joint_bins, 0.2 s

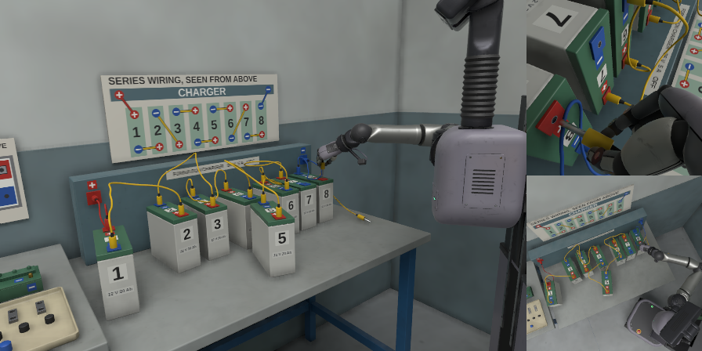R joints 94 103 90 122 -131 -49 -14, 462 -441 226, 36 -69 -63, 87 48 -3, 5, tips 14 25 104, 13 49 106, 6 38 52, -9 37 47. Torso joints 702. Base. Camera 244 927 503, 31 -92 -22, -95 -31 -4

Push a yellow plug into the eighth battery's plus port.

127 128 124 129 120 132 133 0 128 128 128 128 128 128 128 128 128 128 128 128 128 128 128 128
